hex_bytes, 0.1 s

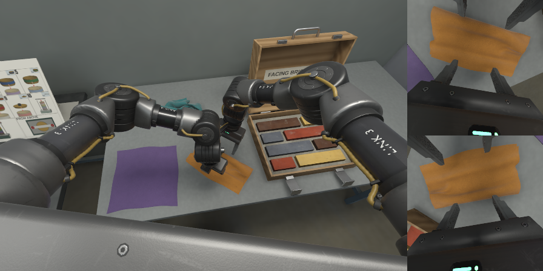R 88 702 394, -11 98 -19, -85 0 52, 76. L 35 702 306, 11 98 18, 85 0 -52, 76. Base. Head 7 57. Camera 778, 0 84 54, 100 0 0

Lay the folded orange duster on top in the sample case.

8057DD8607EE7F28294ED7F980E85F7E77E98294EB800800800800800
